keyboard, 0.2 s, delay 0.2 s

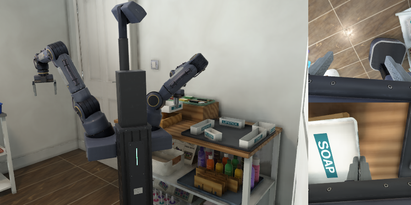R 148 413 1797, 1 100 -1, 76 -1 -65, 2. L -712 277 1656, 0 100 0, 95 0 32, 110. Base. Camera 552, 0 21 98, 100 2 0

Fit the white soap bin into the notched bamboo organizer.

R> a37 r5 w30 x2 L> a1
